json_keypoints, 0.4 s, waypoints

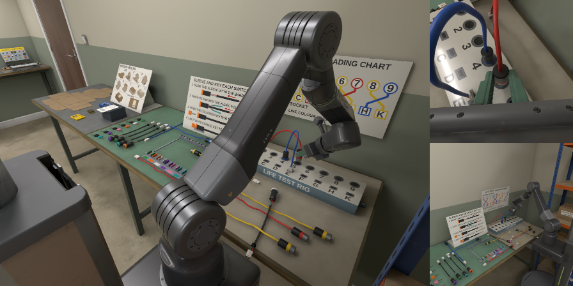R 657 -23 102, 34 63 -70, 90 -43 5, 22. Base. Camera -144 -256 605, 65 56 -51, 64 -76 -2
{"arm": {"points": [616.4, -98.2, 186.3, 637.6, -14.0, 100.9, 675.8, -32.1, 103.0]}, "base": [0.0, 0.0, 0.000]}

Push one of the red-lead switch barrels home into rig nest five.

{"arm": {"points": [615.5, -97.9, 186.3, 646.7, -18.4, 101.4, 664.8, -27.0, 102.4]}, "base": [-0.4, 1.0, 0.000]}
